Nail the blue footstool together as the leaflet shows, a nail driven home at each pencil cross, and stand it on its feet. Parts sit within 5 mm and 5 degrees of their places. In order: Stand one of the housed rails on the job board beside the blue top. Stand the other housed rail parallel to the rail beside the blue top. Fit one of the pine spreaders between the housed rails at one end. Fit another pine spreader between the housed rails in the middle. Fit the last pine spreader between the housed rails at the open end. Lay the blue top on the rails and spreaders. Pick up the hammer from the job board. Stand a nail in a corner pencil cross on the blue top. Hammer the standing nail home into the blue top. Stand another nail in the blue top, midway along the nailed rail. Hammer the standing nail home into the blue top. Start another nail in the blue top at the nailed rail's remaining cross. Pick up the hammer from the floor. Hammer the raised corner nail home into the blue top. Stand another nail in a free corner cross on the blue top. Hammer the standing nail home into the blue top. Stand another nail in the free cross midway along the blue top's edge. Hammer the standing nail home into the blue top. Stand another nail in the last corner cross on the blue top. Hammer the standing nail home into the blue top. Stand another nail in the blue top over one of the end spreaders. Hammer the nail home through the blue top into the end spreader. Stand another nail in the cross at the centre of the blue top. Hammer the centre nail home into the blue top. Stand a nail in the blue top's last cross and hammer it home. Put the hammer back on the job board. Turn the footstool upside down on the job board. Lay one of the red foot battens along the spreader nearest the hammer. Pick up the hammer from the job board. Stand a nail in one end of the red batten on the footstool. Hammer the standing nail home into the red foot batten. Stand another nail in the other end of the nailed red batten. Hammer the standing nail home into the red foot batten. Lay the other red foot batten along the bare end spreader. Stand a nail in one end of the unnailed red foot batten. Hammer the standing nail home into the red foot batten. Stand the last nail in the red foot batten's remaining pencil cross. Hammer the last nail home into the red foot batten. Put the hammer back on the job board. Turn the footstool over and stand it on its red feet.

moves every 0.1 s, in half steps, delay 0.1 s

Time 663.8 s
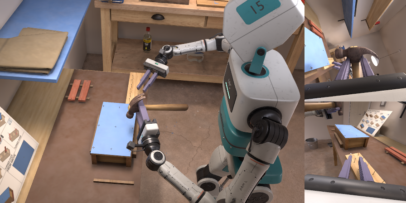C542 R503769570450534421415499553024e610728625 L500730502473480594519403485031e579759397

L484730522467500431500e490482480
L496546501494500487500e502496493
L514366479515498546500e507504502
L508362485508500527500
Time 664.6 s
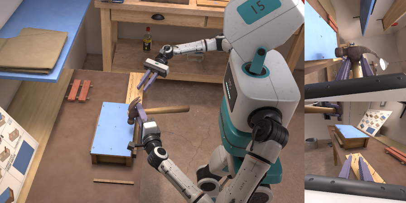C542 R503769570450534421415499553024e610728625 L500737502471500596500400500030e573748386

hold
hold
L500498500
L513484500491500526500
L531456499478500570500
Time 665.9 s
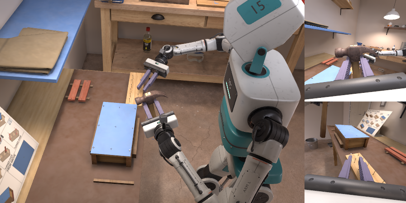C542 R503769570450534421415499553024e610728625 L510723502471500596592473528030e576748383

hold
hold
L500498500502500499460
L500498500502500499460
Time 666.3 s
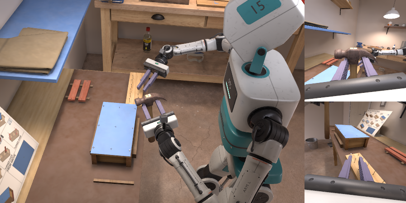C542 R503769570450534421415499553024e610728625 L510724502471500596592473528042e576748384

L500498500500500500460
L500496500500500500461
L500498500
hold
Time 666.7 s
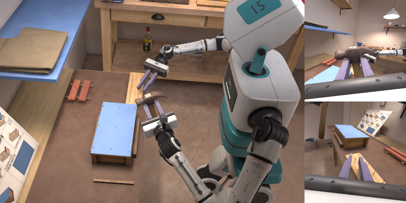C542 R503769570450534421415499553024e610728625 L510724502471500596592473528031e576748384

L498504501507500477500
L490514501521500433500e494492495
L481524500529500400500e491490497
L477530499533500393500e491492499
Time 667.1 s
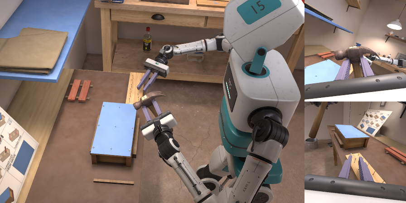C542 R503769570450534421415499553024e610728625 L508727502471500596571432522031e575747383

L471538501533500393500
L461552502533500393500
L465546503526500416500
L484522501511500461500
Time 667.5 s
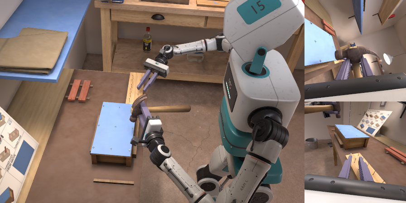C542 R503769570450534421415499553024e610728625 L500737502471499596504400500031e574748386

hold
hold
hold
hold
hold
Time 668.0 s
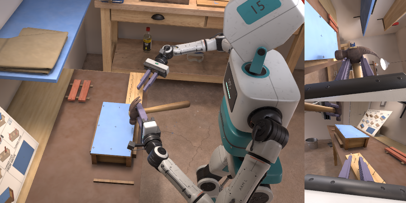C542 R503769570450534421415499553024e610728625 L500737502471500596500400500031e573748386

L500496500
L500494500
hold
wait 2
R493514492500500500492
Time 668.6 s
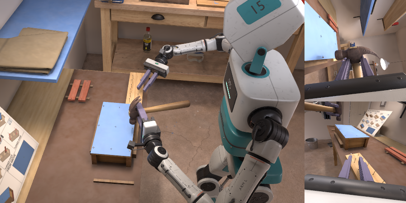C542 R503769570450534421415499553024e610728625 L500737502471500596500400500031e573748386

R488528483500502500491
R485528480
R488518481
R492508488
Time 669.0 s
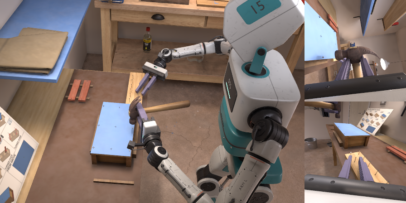C542 R500774567449534421416500554015e608733622 L500737502471500596500400500031e573748386

hold
hold
R502500499499500498485
hold
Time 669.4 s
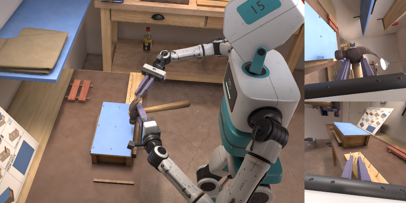C542 R500774566449534421416500554006e607734622 L500737502471500596500400500031e573748386

R500500500
hold
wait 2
R502496499 L502494520502504499500
R504490499501500502500 L506488544502510499500
